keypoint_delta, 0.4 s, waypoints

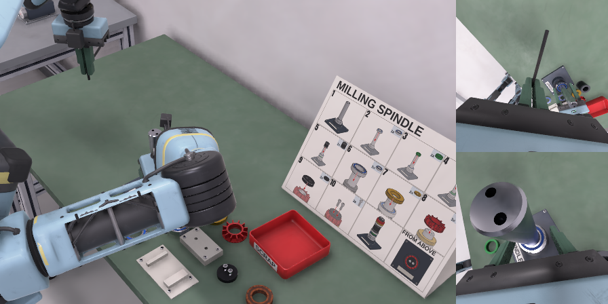R -154 931 1050, -26 77 59, 91 -1 41, 71. L -316 735 1176, 1 100 0, 99 -1 -16, 4. Base. Camera 1006, 0 64 77, 100 -1 0

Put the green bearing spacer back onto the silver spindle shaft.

R512480464501499501500499501 L500499500495501500504501498
